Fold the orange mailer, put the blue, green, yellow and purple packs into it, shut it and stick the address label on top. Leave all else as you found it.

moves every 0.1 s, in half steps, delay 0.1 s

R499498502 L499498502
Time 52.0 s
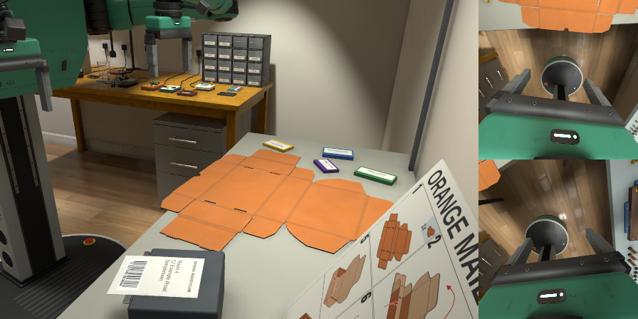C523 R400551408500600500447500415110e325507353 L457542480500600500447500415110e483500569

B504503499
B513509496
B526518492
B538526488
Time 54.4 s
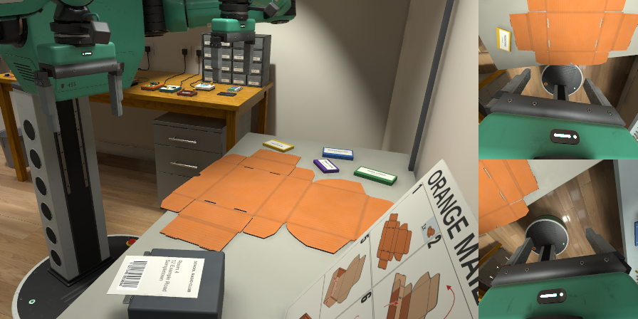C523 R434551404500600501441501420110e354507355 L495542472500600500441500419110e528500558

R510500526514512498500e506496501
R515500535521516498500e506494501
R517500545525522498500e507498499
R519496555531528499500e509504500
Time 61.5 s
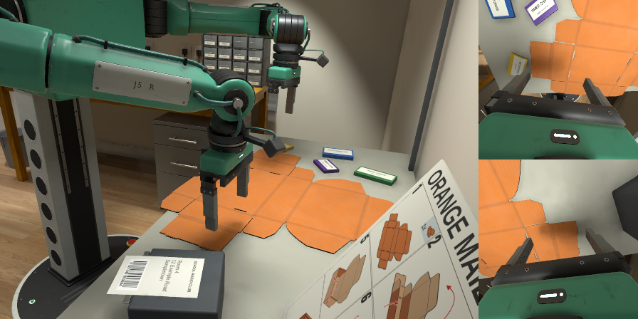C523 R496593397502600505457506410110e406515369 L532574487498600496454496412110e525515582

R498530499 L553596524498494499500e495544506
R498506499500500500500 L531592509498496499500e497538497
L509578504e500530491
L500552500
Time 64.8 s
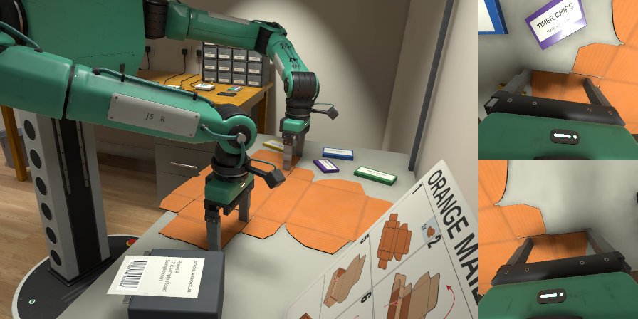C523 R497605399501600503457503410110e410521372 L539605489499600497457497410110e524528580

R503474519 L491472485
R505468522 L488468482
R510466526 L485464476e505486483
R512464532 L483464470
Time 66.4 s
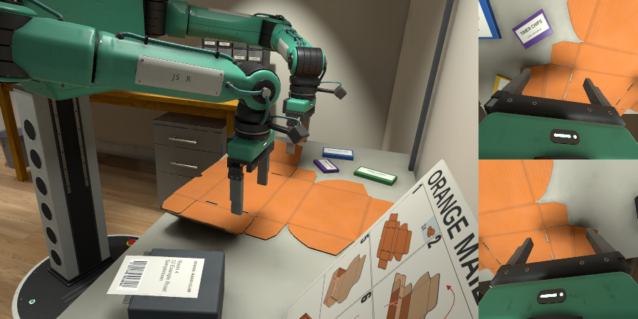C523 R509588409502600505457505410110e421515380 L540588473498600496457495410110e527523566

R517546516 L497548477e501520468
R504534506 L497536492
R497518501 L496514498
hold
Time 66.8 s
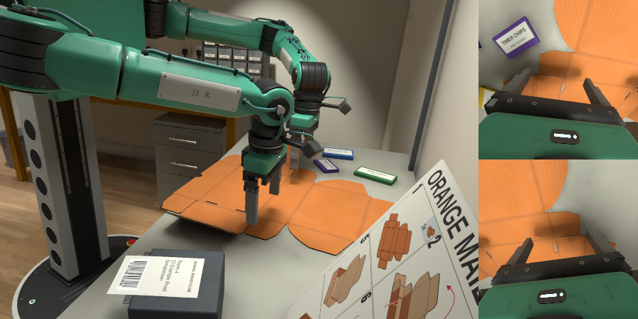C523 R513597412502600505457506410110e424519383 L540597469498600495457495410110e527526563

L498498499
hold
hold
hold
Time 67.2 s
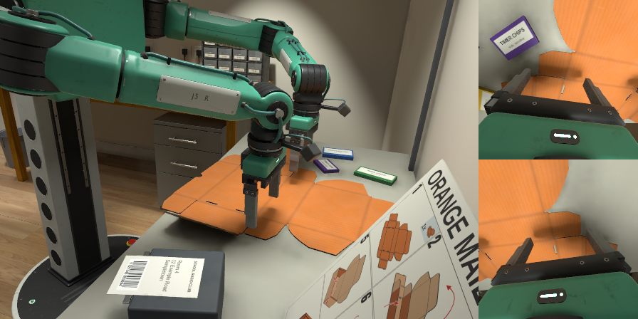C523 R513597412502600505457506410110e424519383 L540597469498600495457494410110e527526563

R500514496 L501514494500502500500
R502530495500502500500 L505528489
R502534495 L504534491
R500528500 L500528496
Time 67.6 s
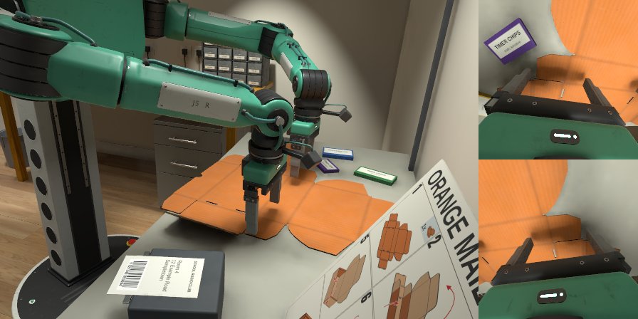C523 R513602411502600506457506410110e424522384 L541602467497600495456494410110e526529561

R497518501 L496518498
R497512503 L496510498
R500506504 L495504496
R502506510 L493504490
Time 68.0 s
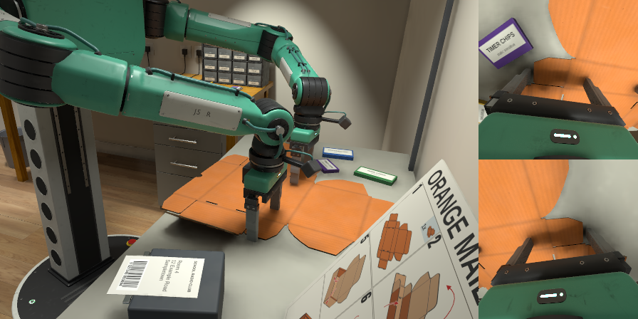C523 R514604411502600504456505410110e425524385 L541605467498600495456495410110e526530560

R504504515 L490504487
R505504518 L489502484
R503500512 L492498488
R501494512 L493494490
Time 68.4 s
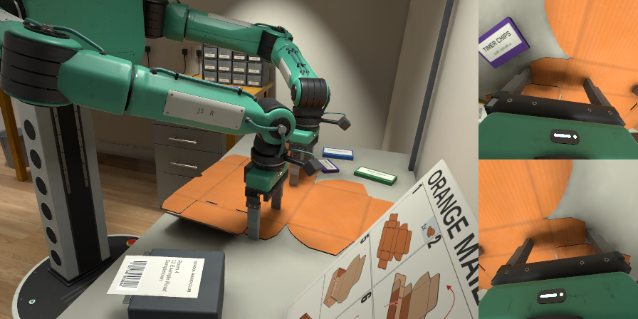C523 R514605412501600503456503410110e426524386 L541605466499600497457496410110e526530558

R501488512e503494503 L491486490
R501480513 L491478491
R502472516 L488472488
R503470519 L487470485
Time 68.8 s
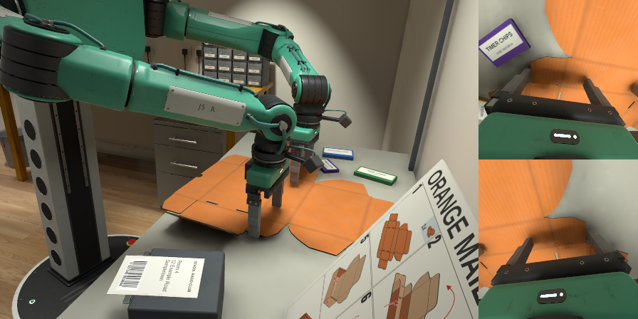C523 R514602412501600504456504410110e426521386 L541602466499600497457496410110e526528558

R507466523506500496500 L486464478
R509464528509500495500 L484462473492502503500
R511462534514498493500 L482462468486502507500
R512466536519498491480 L482466468480500511480
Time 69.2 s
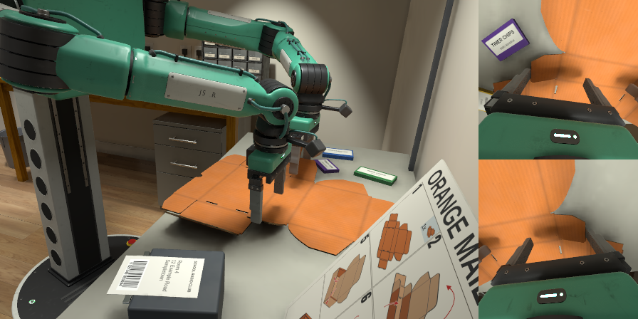C523 R516594415503600506456507410110e426518385 L539594463498600494456494410110e527526557

R511474534523498488500 L483472470477500512500
R511480529525500489460 L484480473475502511460
R509498528525500489474 L485496476477502512474
R508510526525500489470e487526490 L487508479477500512471e498516519
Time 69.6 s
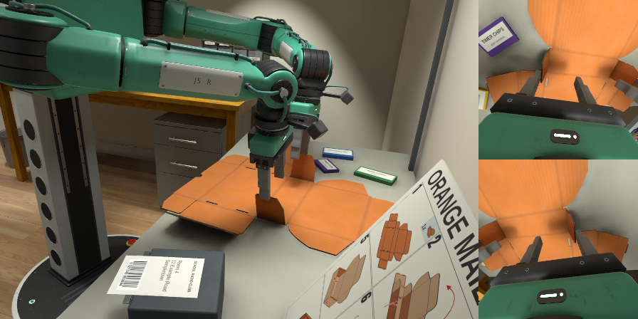C523 R518587420509598518457520412065e424519383 L537587458492598482457480412065e527526560

R507518523524500491500 L487516479477500512500
R506524520522500490484 L488520482479500513485
R505532518520500489500 L488528482480500511500
R506530520519500491500 L487528479481500509500
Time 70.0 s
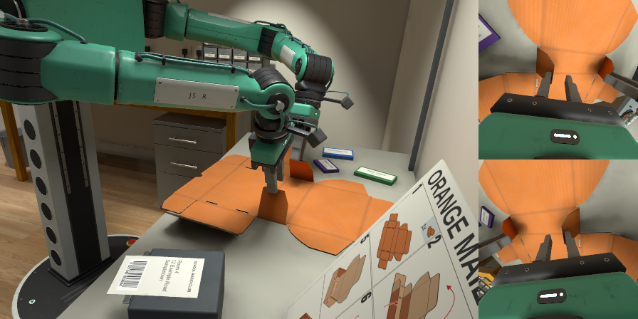C523 R520591424515594532459535416028e421525382 L535591454484594468459465416029e526530563

R505528522514500493500 L486526478485500504500
R504532519509500495500 L488532484492500503500
R502536510 L492536492
R499536502 L496536498
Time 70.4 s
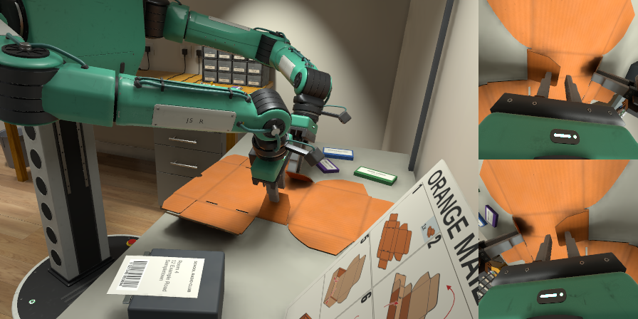C523 R521597428518590539461543419028e421531383 L533598451481591462460458419029e525536563

R497528497 L499530502
R496514498497500501500 L499514502501500498500
R496468500491500505500e515468505 L497468501509500495500
R496430498485500509500 L499426502517500492500
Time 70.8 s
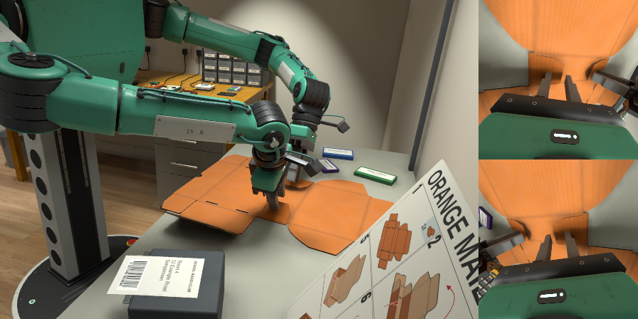C523 R521599427517592536460540418028e422531384 L533600451482592464460460418029e525536562

R490420483489500506500 L505420518e511452494
R477444463495500502500 L515444540e505466522
R471464448 L522466554
R473474448 L524472550
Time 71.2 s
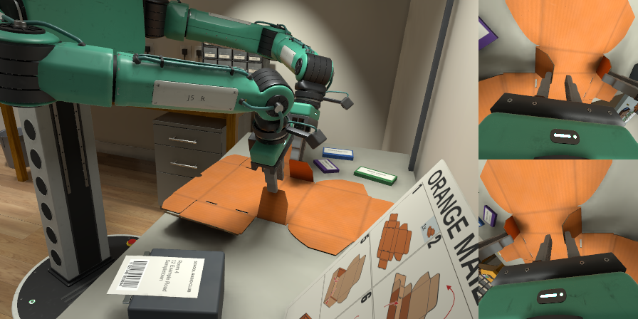C523 R518587421515594531459534416028e420522380 L537587458485594469459465416029e526528566

R482484466 L512484532
R490492487 L503494512
hold
hold
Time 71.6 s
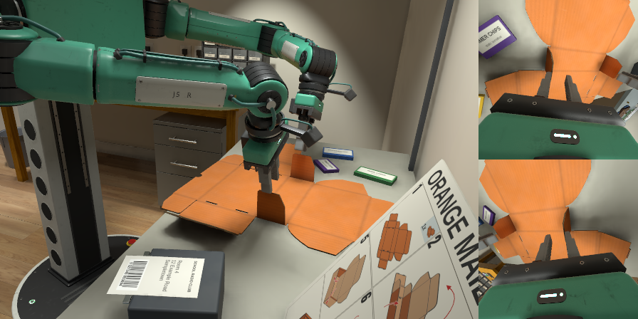C523 R516585416515594531459535416028e417521377 L539585462485594469459465416029e526527570

L498498499501500498500
R493498501 L494498504503500499500
R459498504489500504500 L470498528511500494500
R416500506478500510540e467470472 L441500559522500490540
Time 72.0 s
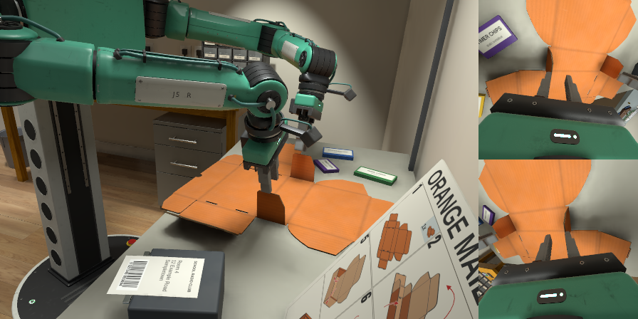C523 R513585417514595529459532415028e415520376 L537585464486595472458469415029e526527571

R386502519475500511540e458462466 L412502575525500489540
R375508534480500511540e456468467 L394506575522500490540
R374514547483500510540 L384514569519500491540e495496526
R377518550484500511536e469488482 L384518564517500492540e495494515
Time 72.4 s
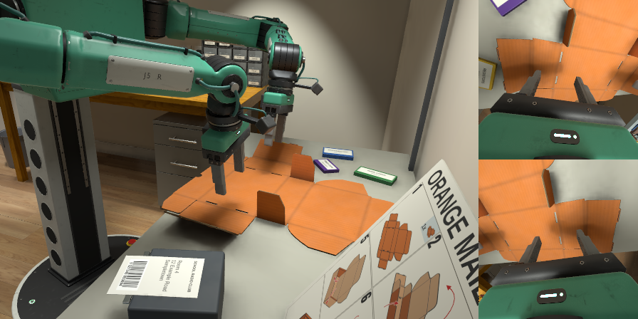C523 R489587423507599513457515411094e406513369 L517587479494599487457486411091e525525579

R390524550485500509500e481502489 L395522554514500493500
R403542542488500508500e486514492 L406540548513500495500
R438542527 L439542530
R470540513 L469542515
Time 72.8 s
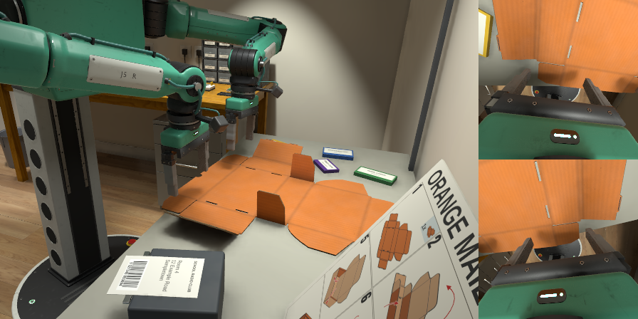C523 R470594431503600505457506410110e402514367 L499594489498600495456495410110e524527581

R489526506 L489524504
hold
hold
hold
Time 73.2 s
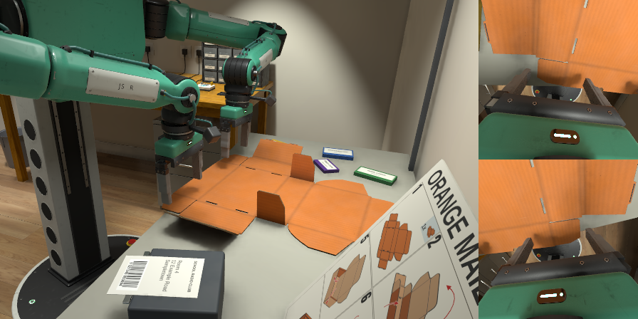C523 R469597432503600505457506410110e402516367 L498597489498600495456494410110e524528581

hold
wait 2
R500514500 L497516497
R502528501 L498530495
R500534500 L497534497
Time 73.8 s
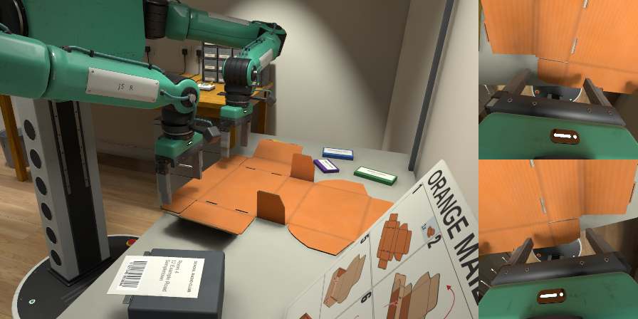C523 R469599432503600505457506410110e403518367 L497599489498600495456494410110e523530580

R500526500 L498528499
R499520502500500500500 L498520499
R498512504 L496512498
R501508507 L496506494
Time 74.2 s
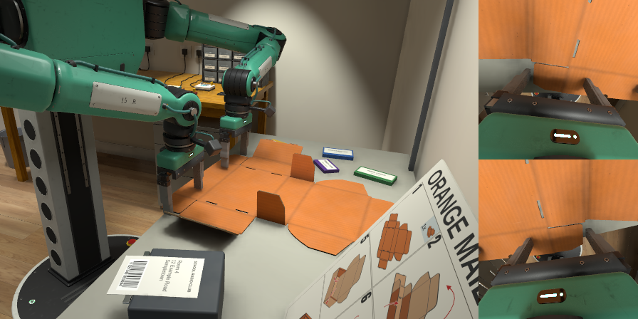C523 R470604432502600505456505410110e404520368 L498604488498600495456495410110e523532579

R504506511 L493506490
R504506515 L491506485
R505504518 L490504483
R504500515 L491500485
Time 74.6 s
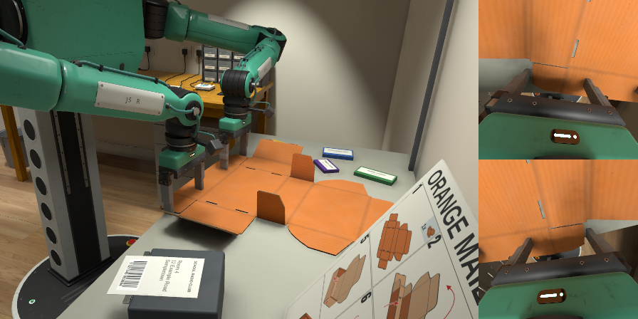C523 R470604433502600503456503410110e406520369 L497605487499600497456497410110e524533576

R503496512 L491494490
R503488512e502494501 L491488490e500492500
R503480512 L492480488
R503472517 L491472485
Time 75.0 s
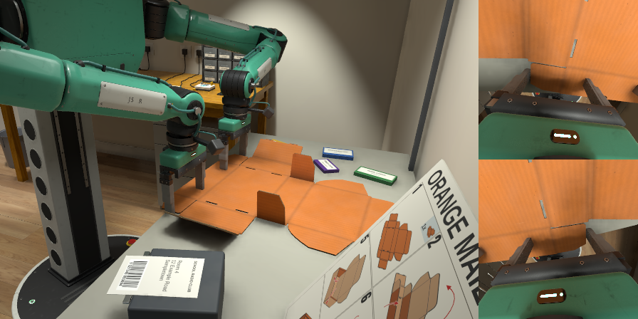C523 R471603433501600503456503410110e406518369 L497604487499600497457497410110e524531576

R504470519 L489468484
R508466526 L487464479
R511464529511500496500 L485464474491502505500
R513464534517500492500 L482464468485502509500
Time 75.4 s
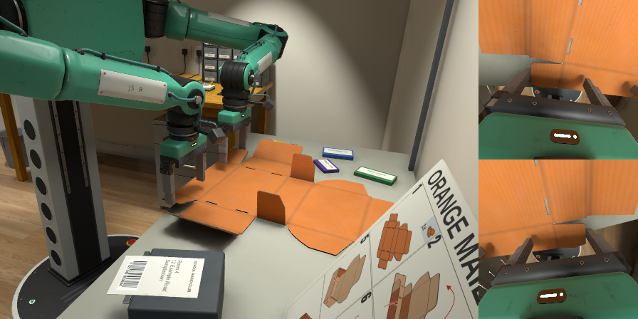C523 R471597435501600503456503410110e407515370 L496597485499600497457497410110e525529574

R514466537522498490480 L481466465478500510480
R513474534525498489500 L483472469475500511500
R511482529525500487460 L484480473475500513460
R510500526527500488474 L485498476474500515474
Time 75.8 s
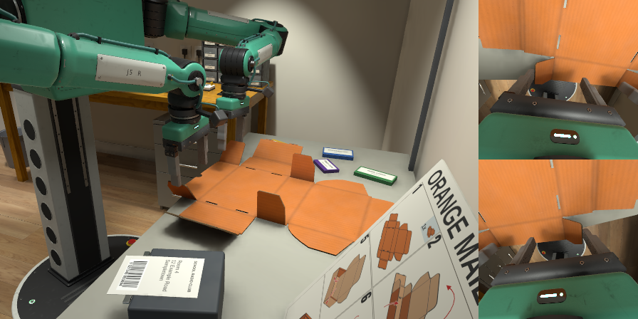C523 R473588439506599512457513411081e404514368 L494588481495599488457487411081e525527576

R508510526527498488470 L486508476474500515470
R507520523525500489500e474536489 L487518479476500514500
R508526521525500489484e479536493 L487524479477500512484
R506532520522500490500 L488530482480500511500
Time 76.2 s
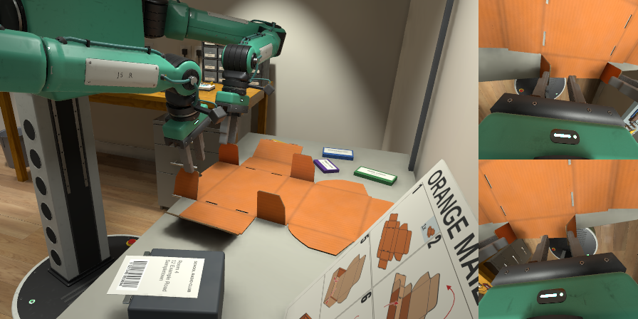C523 R476587444513596526458529414028e400519366 L492588477487596473458471414028e523530581

R509528524520500489500 L487528479481500509500
R507526523514500493500 L487526481484500506500
R504534519508500497500 L488534484
R502538510503500497500 L493538490497500503500e500514491
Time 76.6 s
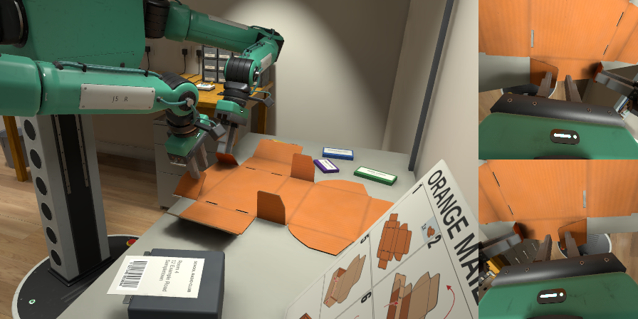C523 R478594448518591538460542418028e399527367 L490595473482591463460459418028e521535583

R499538502 L499536497
R496530498 L499526502
R496520498500498500500 L496520505500498500500
R495514502500492500500 L489512510500490500500
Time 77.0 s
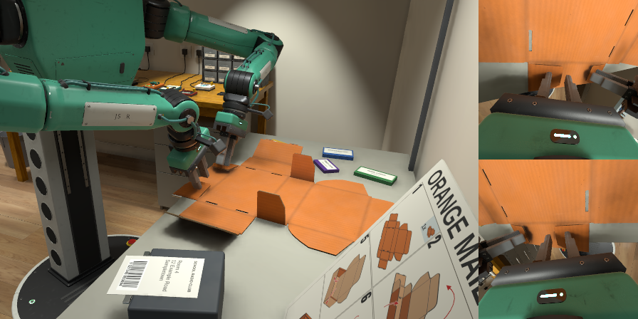C523 R478600449519590539461543419027e399530367 L490601472481591462460457419027e521537583

R495508506499484502500 L480504515503484499500
R497470507491486505500 L483468514511486496500
R499430502483494508500e531438505 L493428510518494495500
R492420483 L504420519513500495500
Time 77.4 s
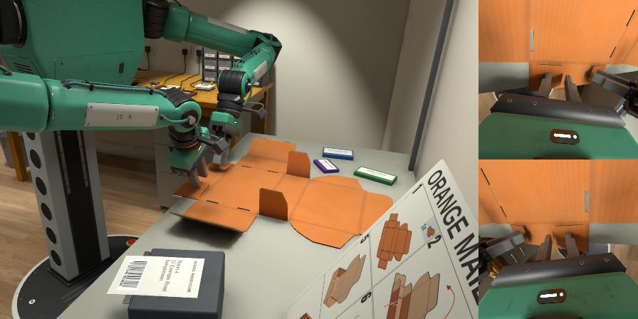C523 R477597449514592536467539414028e402525368 L487597474487592464467461414028e522535582

R480442461495500502500 L511442540
R475464447 L516464553
R477472448 L518472554
R484484467 L512484536
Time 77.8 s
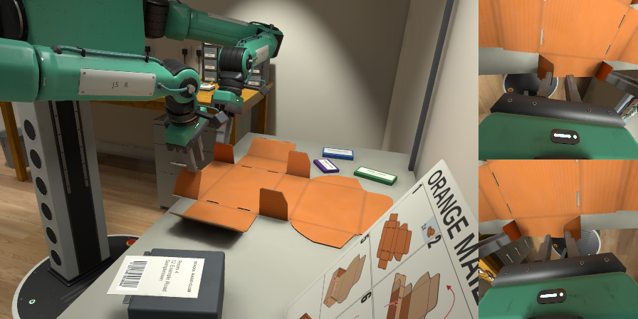C523 R474586441512594532466535412028e395519364 L490586482488594468466466413028e520528591

hold
hold
hold
hold
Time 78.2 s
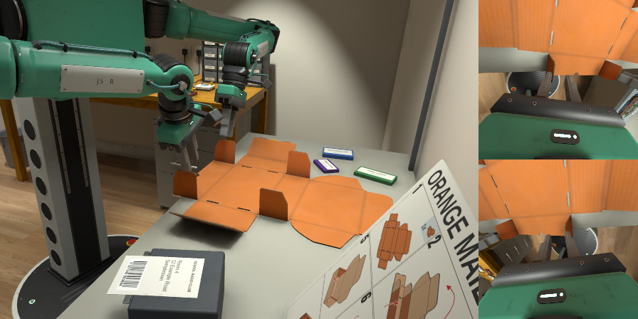C523 R473585438512594533466535412028e394519363 L492585485488594468466466413028e519528593

hold
hold
R500498504495484498497 L519496487512500497497
R503496508489468495500 L544494474524500491540
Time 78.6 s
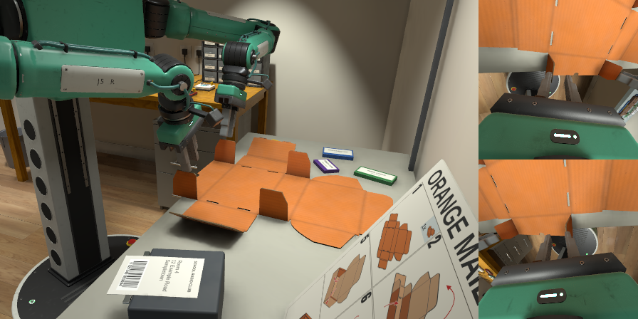C523 R473585439511594532470534411025e394518363 L493585485489595471466468412027e520527591

R508494512484450493500e540482518 L568500460530500487540e532486409
R511492516480440491500e547478523 L582510453530500487540e528486403
R511490520479432488500e550478525 L593520449527500488540e522492402
R509492519478430490500e548480526 L594530452524500491533e514502410
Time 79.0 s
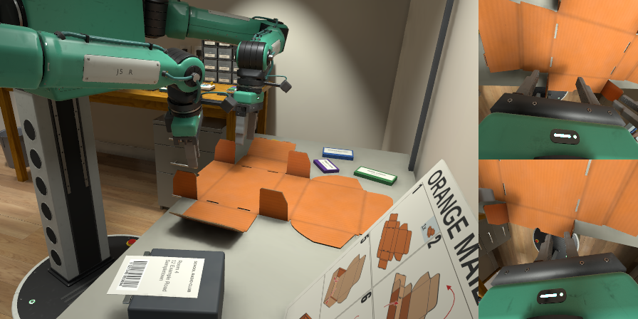C523 R475583442506597523510522403025e403514367 L509587475496600491464490407098e526525572

R507494518476430489500e547480527 L579544461517500492500e507512431
R508496517476430489540e542480528 L561550470510500493500e501520448
R506502516476430489540e539482526 L538548484e499522469
R505510513475430487540e533484524 L518536493e498516484
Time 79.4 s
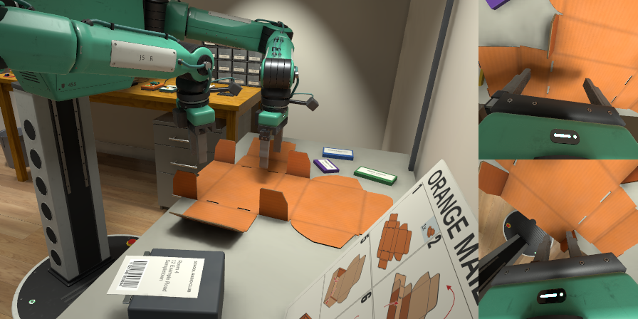C523 R477583445506599508558504419054e412510373 L523597469500600500463500407110e526528561

R502520510473432486540 L505520498
R499528506474434484537
R498536504478444486500
R497540501483456490500 L498498499
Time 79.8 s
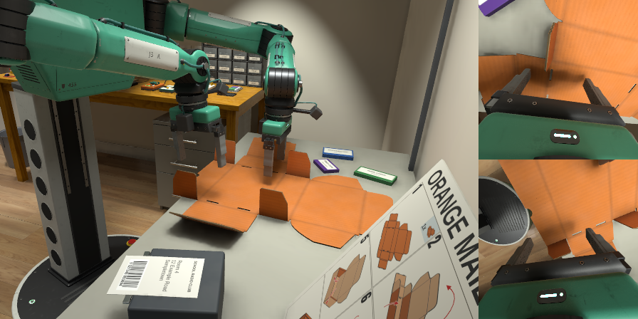C523 R478589447516599495587484454110e417509376 L524599468500600500463500407110e526529561

R497540501490476493500
R499536502
R498522499
R498506499500500500500
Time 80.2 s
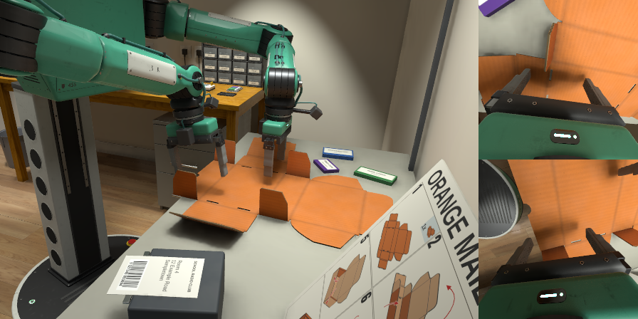C523 R478596447519598492591480465110e418512377 L524599468500600500463500407110e526529561

hold
hold
R496516500499502497500e503506503 L495512498e500502496
R494532499499504493500 L494528495500502500500e498516486
R496542498 L494542495e496524485
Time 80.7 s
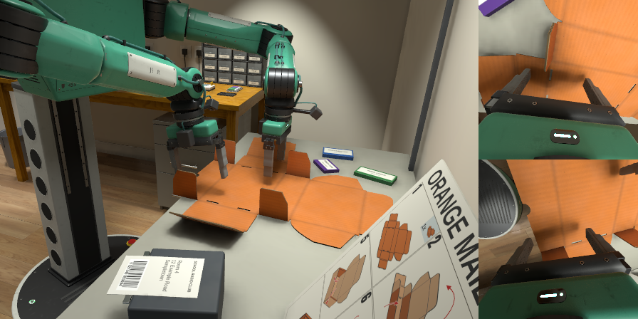C523 R478599447520598492591478464110e418514378 L523601468500600499463499407110e526530560

R503536497499502497500 L497544497
R511520496498500499500 L498528499
R516506494
R517492492
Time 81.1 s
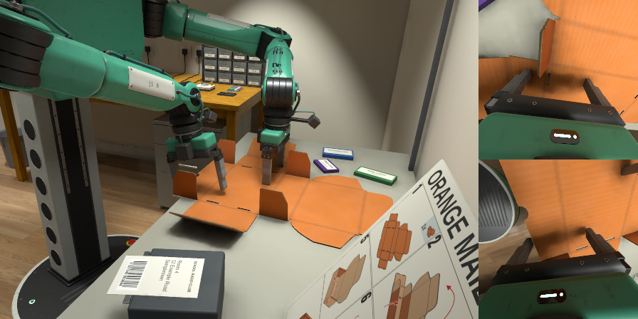C523 R479604447522597491590476464110e419517379 L523605467501600500463501407110e526531558

R513482495
R513472495
R515468496 L496528500499502502500
R520464494
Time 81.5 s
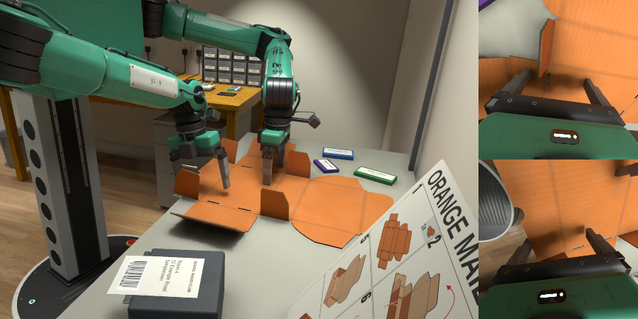C523 R480601446521597491591477464110e419514378 L523605467501600500464501407110e526532558

R526462492501502498500
R535462489504502502500
R543468486506502507500
R552480482506502511500e518490514
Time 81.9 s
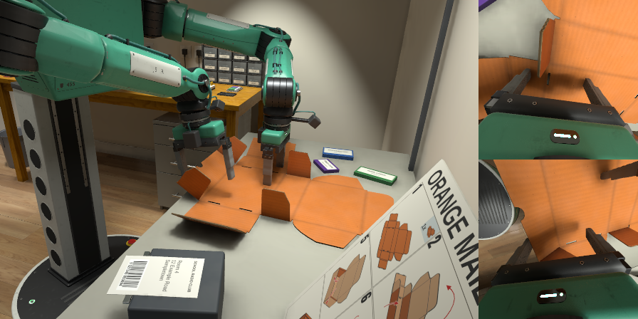C523 R484594444518598493591481464110e419511379 L524605467501600500464501407110e526532558

R555492479506502516500e522498519
R548506480508502517500e523512521
R537520486508502517500e522520521
R522538490506502516500
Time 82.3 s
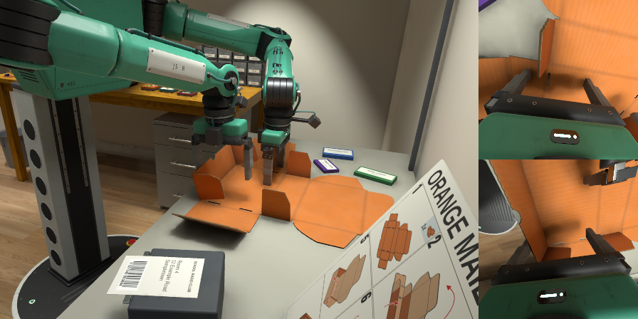C523 R493594441505600498593495463110e424512383 L524605467501600500464501407110e526532558

R509554495506502516500
R502558496505500513500
R501552498505500509500
R501532498
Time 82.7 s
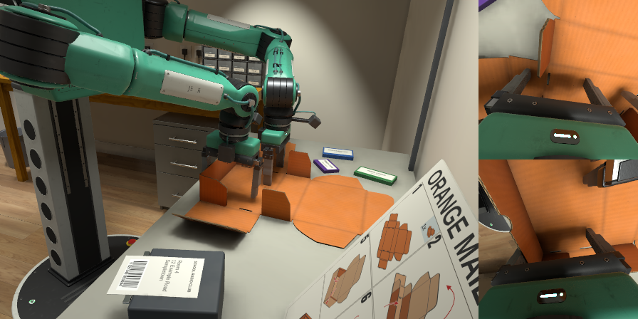C523 R495603440494600502593506463110e427520386 L524605467501600500464501407110e526532558

hold
hold
hold
R496528500 L495500502
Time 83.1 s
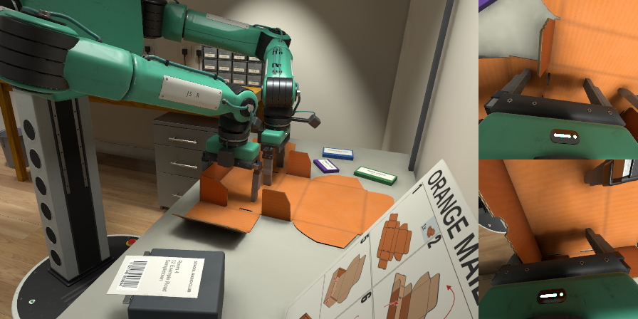C523 R495604440497600502593503463109e426520385 L524605467501600500464501407110e526532558

R495534502502500510497 L498472504
R493534501 L505438502499512502500
L514416502499524502476e507454510
L519428502500546500500
